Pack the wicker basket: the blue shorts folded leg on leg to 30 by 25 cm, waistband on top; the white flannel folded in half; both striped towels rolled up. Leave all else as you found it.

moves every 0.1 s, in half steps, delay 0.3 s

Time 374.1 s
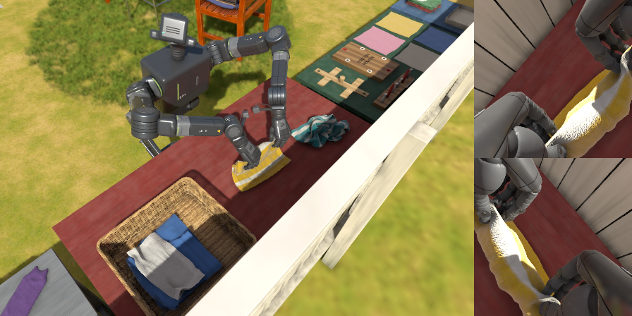C552 R517765446484597516590521461004t517535625i522554626m504555626r487548622l472549610e425698436 L545765472484597516458479588007t516467625i518443625m502447626r487452622l472450609e549697564

R505448495 L504448497
R505446493500500502500 L503446495
R505446493 L503446495
R505448495 L504446497502500502500
R505446495502500502500e513484514 L502446498e486484490
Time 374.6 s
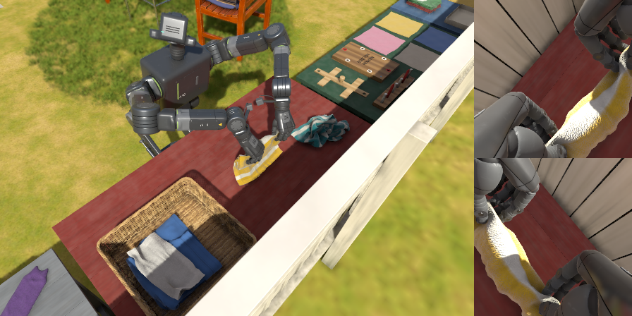C552 R519752444482597517589523462004t517535625i522554626m504555626r487548622l472549610e426694439 L546752471482597517458477588007t516467625i518443625m502447626r487452622l472450609e546694563

R506446497 L502448498e486484488
R503446495 L502446498e486484488
R504446497 L502446500e488488490
R504446497 L502444500502500502500e486488488
R504446497500500502500 L502446500e484486487
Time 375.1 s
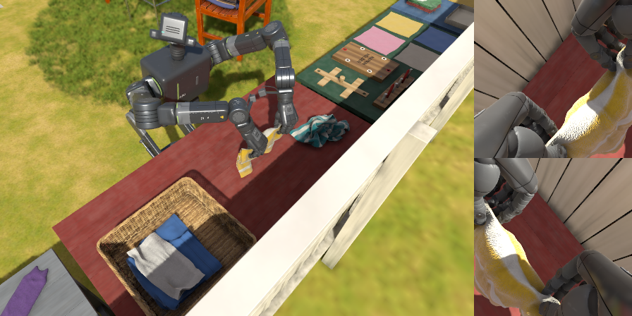C552 R520741443481597518589525462004t517535625i522554626m504555626r487548622l472549610e428691441 L547741470482597518458476588007t516467625i518443625m502447626r487452622l472450609e544691562

R502448498 L502448498
R500448500 L500448498
R500452500 L500452500
R498462500 L498462502
R500476502 L498476502
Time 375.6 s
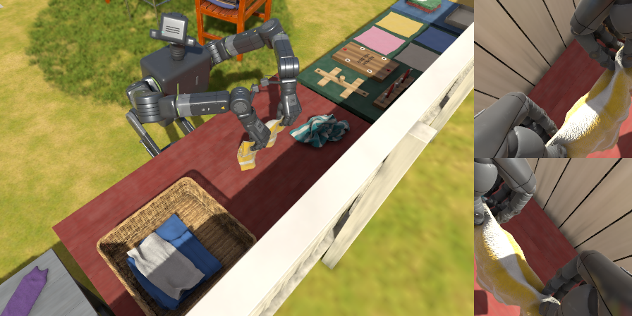C552 R521727442480596519589526462004t517535625i522554626m504555626r487548622l472549610e431687445 L548727469481596519459475588007t516467625i518443625m502447626r487452622l472450609e540686559

R498488502 L498488502
hold
hold
hold
hold
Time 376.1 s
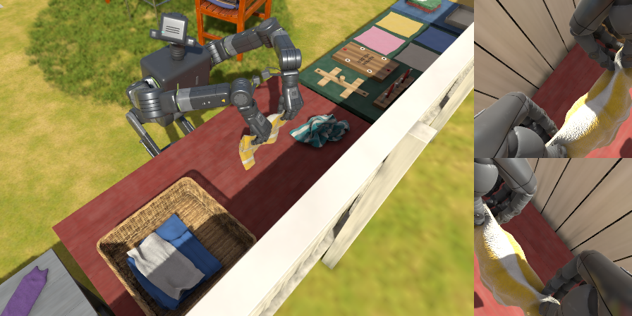C552 R521721442480596518589525462004t517535625i522554626m504555626r487548622l472549610e432686447 L548721469481596519459475588007t516467625i518443625m502447626r487452622l472450609e539685558

hold
hold
hold
hold
hold
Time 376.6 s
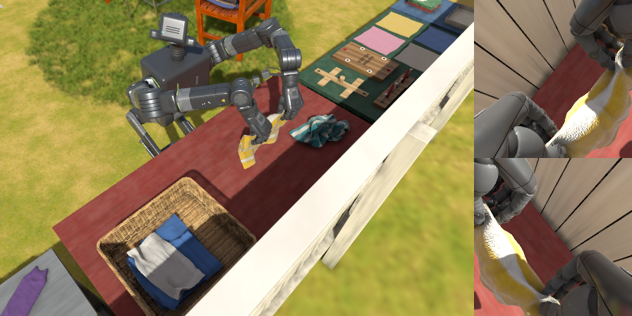C552 R521721442480596518589525462004t517535625i522554626m504555626r487548622l472549610e432686447 L548721469481596519459475588007t516467625i518443625m502447626r487452622l472450609e539685558

hold
hold
hold
hold
hold
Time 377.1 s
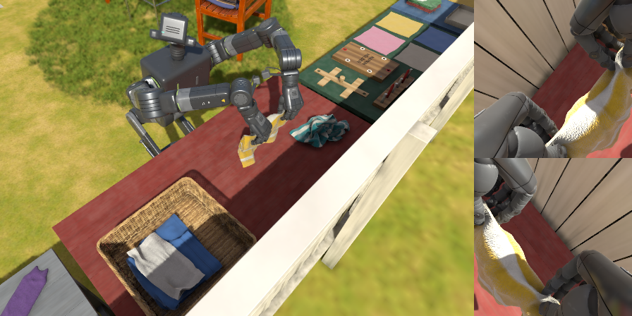C552 R521721442480596519589525462004t517535625i522554626m504555626r487548622l472549610e432686447 L548721469481596519459475588007t516467625i518443625m502447626r487452622l472450609e539685558

hold
hold
hold
hold
hold
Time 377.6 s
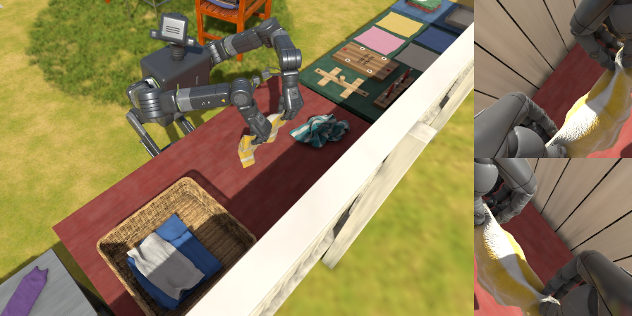C552 R521721442480596519589525462004t517535625i522554626m504555626r487548622l472549610e432686447 L548721469481596519459475588007t516467625i518443625m502447626r487452622l472450609e539685558

hold
hold
hold
hold
R500494500 L500494500
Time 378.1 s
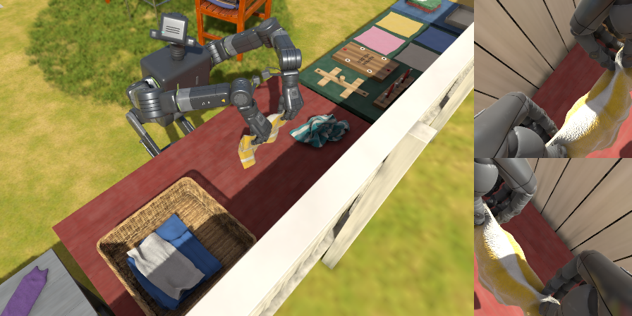C552 R521721442480596519589525462004t517535625i522554626m504555626r487548622l472549610e432686447 L548721469481596519459475588007t516467625i518443625m502447626r487452622l472450609e539685558

R505484495495500495500 L505484495495500497500
R511474490490500489500 L511474490490500489500
R512466488486500486500 L514466487486498486500
R512466488486500486500 L512466488486498486500
R509474492490500489500 L509474492l500501500
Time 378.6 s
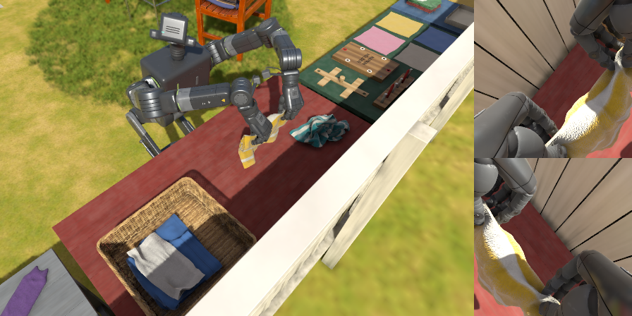C552 R522720441481597518589524462004t517535625i522554626m504555626r487548622l472549610e433686447 L548720468481597518459476588007t516467625i518443625m502447626r487452622l472450609e539685557

L504488497495500495500
L500498500500500498500
hold
hold
hold
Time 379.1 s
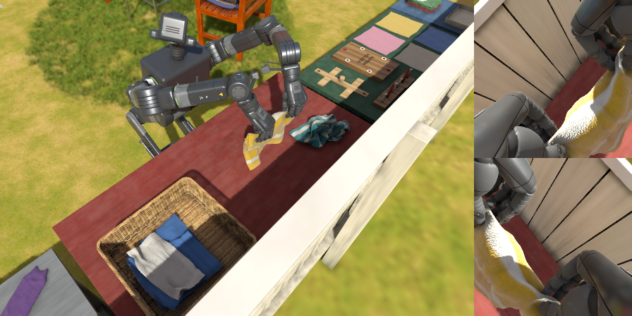C552 R525714438490599509591513460004t517535625i523554626m504555626r487548622l472549610e431684448 L551714465490599509457487589007t516466625i517442626m502446626r487452622l472451609e538683558

hold
B500495500
B500488500
B499479500
L491496495 B498471499
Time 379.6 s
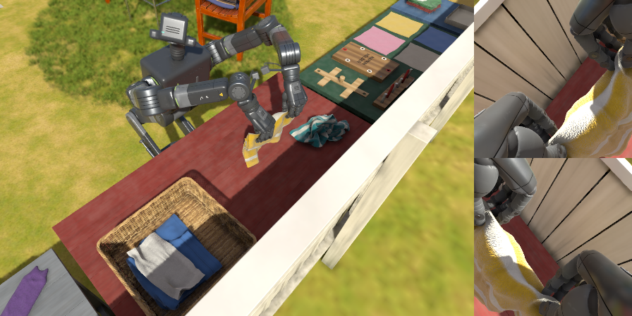C552 R525714438490599509591513460004t517535625i523554626m504555626r487548622l472549610e431684448 L551714465490599510457487589007t516466625i517442626m502446626r487452622l472451609e538683558

B498463499
B498456499
B498449500
B498443499
B498438499
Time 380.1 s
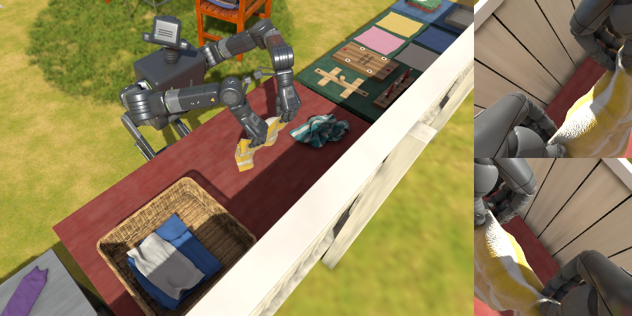C552 R515714429490599509591513460004t517535625i523554626m504555626r487548622l472549610e419684437 L541714456490599510457487589007t516466625i517442626m502446626r487452622l472451609e526683547

B497435499
B497431499
B497429499
B497428499
B496427499
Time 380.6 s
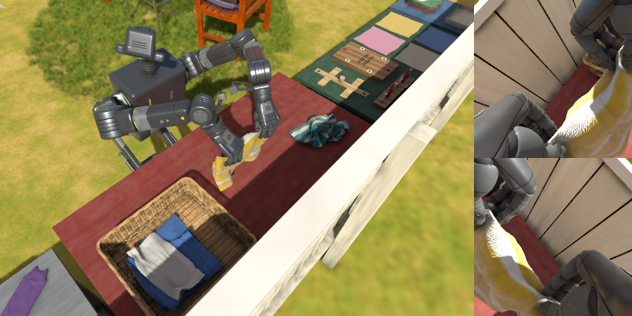C552 R495715410490599510591513460004t517535625i523554626m504555626r487548622l472549610e401684420 L522714437490599510457487589007t516466625i517442626m502446626r487452622l472451609e508683530

B496428499
B497431499
B497433499
B498437499
B498441499
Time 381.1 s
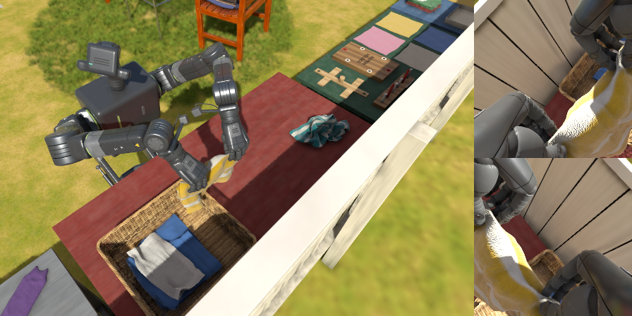C552 R467715384490599510590513459004t517535625i523554626m504555626r487548622l472549610e374684394 L494714411490599510457487590007t516466625i517442626m502446626r487452622l472451609e481683504

B498447499
B497453499
B498461499
B499468500
B499476500
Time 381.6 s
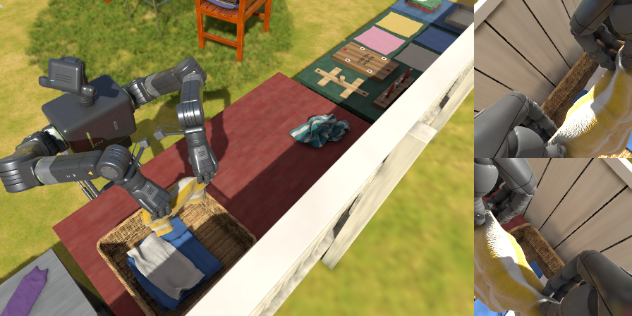C552 R444715361490599510590513459004t517535625i523554626m504555626r487548622l472549610e351684373 L470714388490599510458487590007t516466625i517442626m502446626r487452622l472451609e458683482

B499484500
B500492500
hold
hold
hold
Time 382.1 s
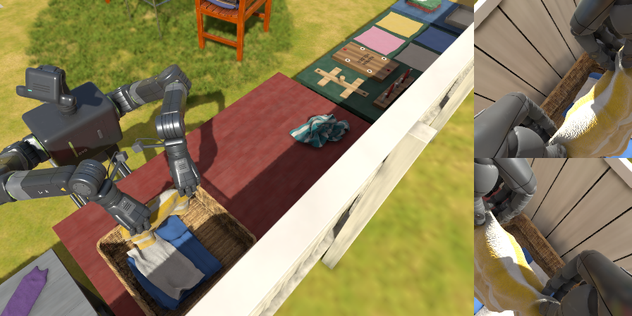C552 R432715351490599510590513459004t517535625i523554626m504555626r487548622l472549610e339684362 L459714378490599510458487590007t516466625i517442626m502446626r487452622l472451609e447683471

hold
hold
hold
R498498502
hold
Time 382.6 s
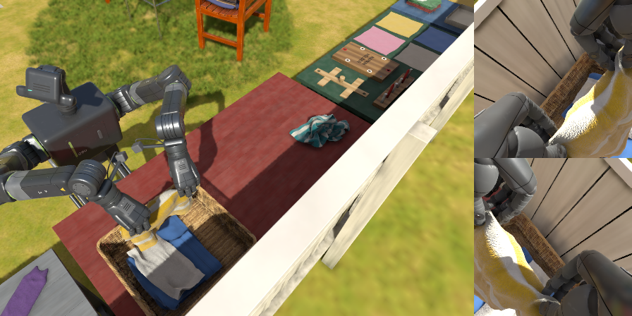C552 R433714351490599510590513459004t517535625i523554626m504555626r487548622l472549610e339684362 L459714378490599510458487590007t516466625i517442626m502446626r487452622l472451609e447683471

hold
hold
hold
hold
hold
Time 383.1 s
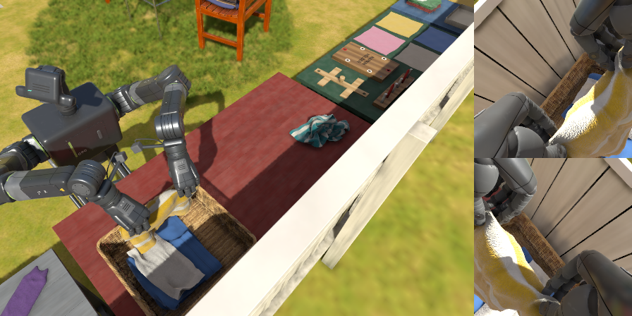C552 R432714351490599510590513459004t517535625i523554626m504555626r487548622l472549610e339684362 L459714378490599510458487590007t516466625i517442626m502446626r487452622l472451609e447683471

hold
hold
hold
hold
hold
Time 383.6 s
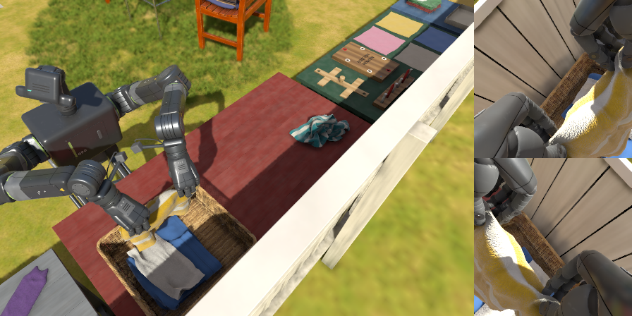C552 R432715351490599510590513459004t517535625i523554626m504555626r487548622l472549610e339684362 L459714378490599510458487590007t516466625i517442626m502446626r487452622l472451609e447683471

hold
hold
hold
hold
hold
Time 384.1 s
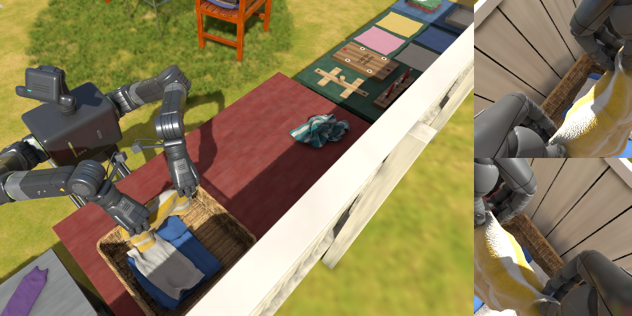C552 R432715351490599510590513459004t517535625i523554626m504555626r487548622l472549610e339684362 L459714378490599510458487590007t516466625i517442626m502446626r487452622l472451609e447683471

hold
hold
hold
hold
hold
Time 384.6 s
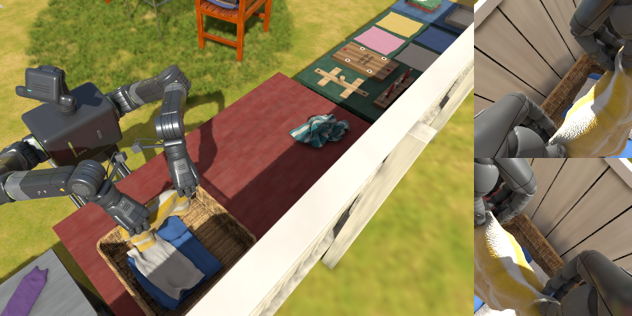C552 R432715351490599510590513459004t517535625i523554626m504555626r487548622l472549610e339684362 L459714378490599510458487590007t516466625i517442626m502446626r487452622l472451609e447683471

hold
hold
hold
hold
hold
R502504500 L502506500
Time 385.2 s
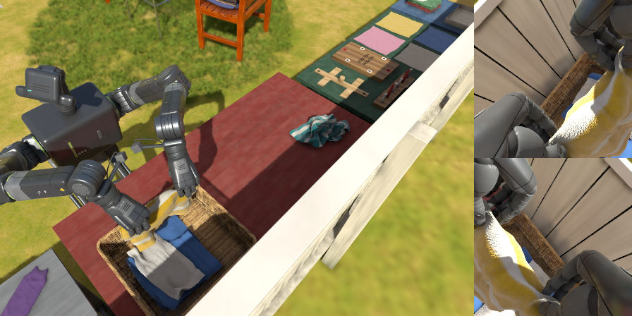C552 R432715351490599510590513459004t517535625i523554626m504555626r487548622l472549610e339684362 L459714378490599510458487590007t516466625i517442626m502446626r487452622l472451609e447683471

R506514497500500502500 L504516499
R509528494502500502500 L508530497502498502500
R511536494503500504500 L510540496503498504500
R509542494503500504500 L509546494505498503500
R507544495503498504500 L508548497505500503500
R504546497504498501500 L504548499505500503500
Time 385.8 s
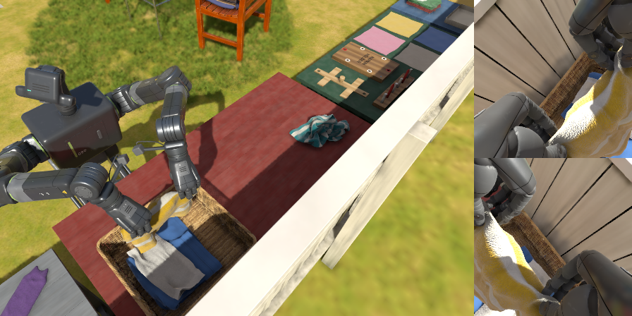C552 R433717350489599510590514459004t517535625i523554626m504555626r487548622l472549610e340685361 L460717377490599510458487590007t516466625i517442626m502446626r487452622l472451609e448685471

R502544500504500501500 L502548502503500504500e512520496
R500544502503500504500 L500546502503498504500e510518496
R498544502503500504500e507514495 L501546504503498504500e510516498
R495546505503500504500 L495548507505498503500e511520502
R491546510505500503500 L492546512e513518506
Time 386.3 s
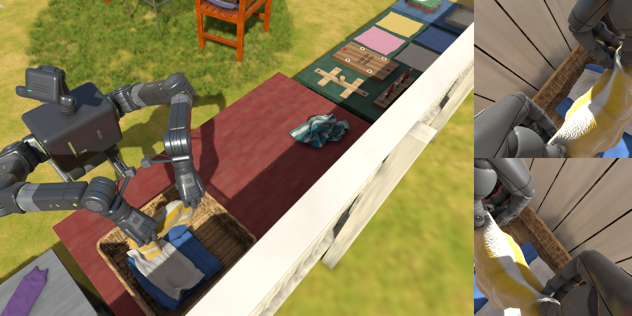C552 R435729349487598513590518460004t517535625i523554626m504555626r487548622l472549610e342691358 L462730376487598513458482589007t516466625i517442626m502446626r487452622l472451609e451690469

R485546517 L484546515503500504500e512514510
R481544519503500504500 L481544519503500504500
R477542522 L477542522
R477540522502500502500 L476538524502500502500
R474538525 L476538524
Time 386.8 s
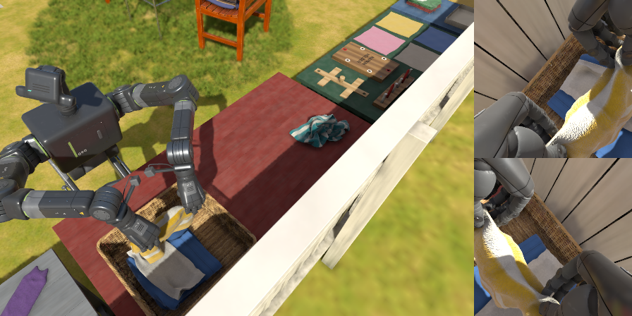C552 R434740351484597516590521461004t517535625i522554626m504555626r487548622l472549610e341694356 L461741378484598515458479588007t516466625i517442626m502447626r487452622l472451609e453693471

R474536525 L476536524
R472536527e481498493 L474536527
R472534527e479498493 L472534529
R472532529 L472534529
R472534527 L472534529
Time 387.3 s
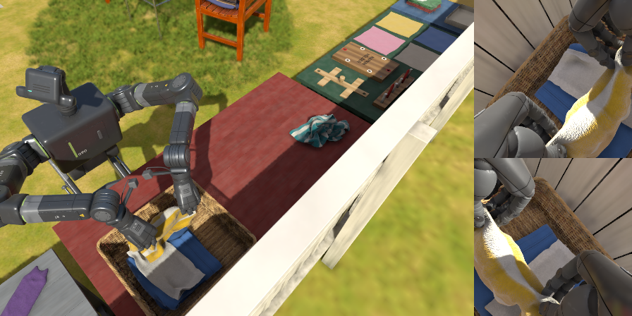C552 R429750356483597517589522461004t517535625i522554626m504555626r487548622l472549610e336696353 L455751383483597517458478588007t516466625i517442626m502447626r487452622l472451609e456695476

R474536527 L474536527
R474538525 L474536525e504502510
R474536525 L474538525e501498508
R474538525 L474536525e503502508
R476534524 L476534524e505506507
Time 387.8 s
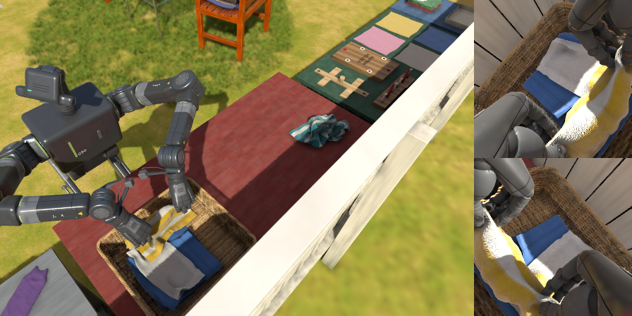C552 R422759362483597517589522461004t517535625i522554626m504555626r487548622l472549610e331696351 L449760389483597517458478588007t516466625i517442626m502447626r487452622l472451609e458696481

R477534522 L478534524
R483526519 L483528519
R488518512 L488520512
R493510507 L493508507
hold
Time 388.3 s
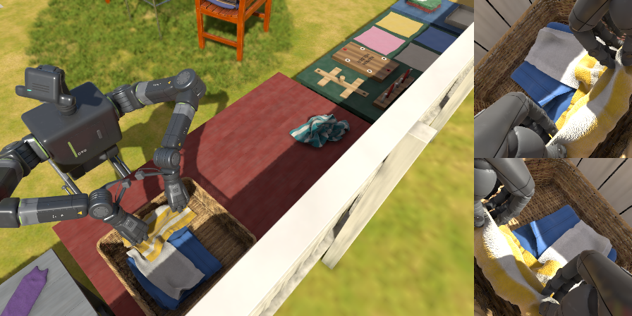C552 R417768367483597517589522461004t517535625i522554626m504555626r487548622l472549610e328698349 L443769395483597517458478588007t516466625i517442626m502447626r487452622l472451609e459696483

hold
hold
R502498498503500506500 L500502500505500503500
R505500495508500509500 L502506498510500509500
R511504490514500514500 L507514493514500514500
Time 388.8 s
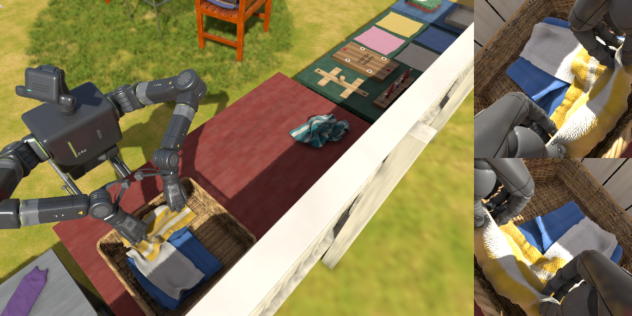C552 R415771369483597517589522461004t517535625i522554626m504555626r487548622l472549610e327698349 L442772396483597517458477588007t516466625i517442626m502447626r487452622l472451609e460697484

R515506483519500519500 L512516488519498519500i502522491
R521508478522500523500 L519516483522498523500
R526508475522500525500 L522512476524500524500
R528510475522500525500e567538513 L528512473524500524500m503512494
R530512473524500522500e572540518 L528512471524500524500
